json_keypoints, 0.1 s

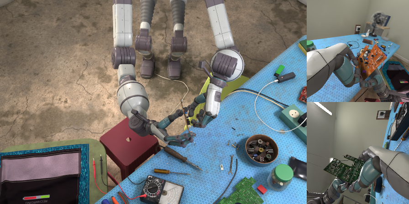R 989 133 151, -22 81 54, 98 21 8, 99, tips 22 -3 154, 30 121 155, 6 112 154. L 976 149 158, 22 -63 -75, -95 -33 0, 3, tips 24 -41 134, 27 -75 135, 9 -54 92. Camera 1746 44 1397, -56 -3 -83, -6 100 0
{"right": {"points": [1014.9, 34.8, 86.4, 931.0, 120.2, 146.5, 1047.0, 144.9, 155.6], "thumb": [21.5, -2.8, 153.8], "index": [29.9, 121.1, 154.6], "middle": [5.8, 112.1, 154.3]}, "left": {"points": [949.8, 224.5, 248.3, 964.9, 145.7, 158.3, 987.0, 153.3, 158.4], "thumb": [24.3, -41.1, 133.5], "index": [26.5, -75.2, 135.4], "middle": [8.8, -54.5, 92.4]}}

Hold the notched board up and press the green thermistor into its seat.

{"right": {"points": [1014.8, 34.8, 86.6, 938.1, 121.7, 147.3, 1039.8, 143.4, 155.3], "thumb": [24.0, 28.4, 154.8], "index": [28.6, 95.2, 156.6], "middle": [5.8, 105.0, 154.3]}, "left": {"points": [945.8, 234.9, 253.0, 960.5, 156.9, 162.3, 982.7, 164.2, 162.6], "thumb": [24.2, -40.6, 133.6], "index": [26.5, -75.2, 135.3], "middle": [8.7, -54.4, 91.7]}}
